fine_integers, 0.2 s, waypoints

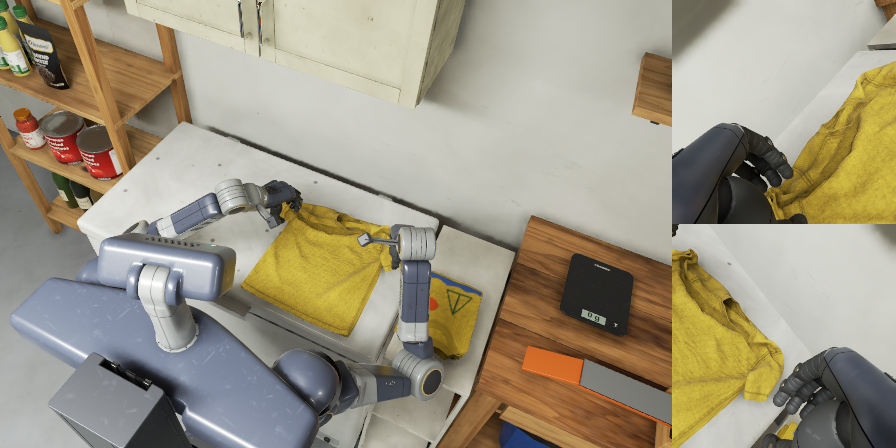R 516 -227 183, -1 0 -100, 93 37 -1, 26, tips 15 26 124, 21 67 125, 4 68 125, -12 68 121, -28 70 109. L 555 90 131, 22 -6 -97, -92 30 -23, 34, tips 15 -22 124, 21 -71 125, 4 -71 125, -13 -72 122, -28 -74 110. Base. Camera -236 -373 1211, 59 24 -77, 44 -90 5
51587,-22659,18309,-17627,-25930,43,2623,1478,2619,12439,2084,6708,12522,410,6775,12521,-1243,6819,12115,-2767,6952,10899,55454,8952,13070,-17517,24168,-2762,3391,1522,-2242,12412,2079,-7122,12508,429,-7143,12526,-1266,-7209,12187,-2797,-7420,10962,0,0,0

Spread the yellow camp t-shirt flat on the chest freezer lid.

51601,-22634,18291,-17627,-25931,42,2620,1476,2629,12439,2103,6787,12496,413,6781,12518,-1240,6824,12112,-2784,6903,10887,57321,6962,11139,-17877,23130,-3590,3386,1536,-2228,12411,2076,-7126,12506,432,-7147,12522,-1263,-7214,12184,-2793,-7436,10962,-10,-3,0
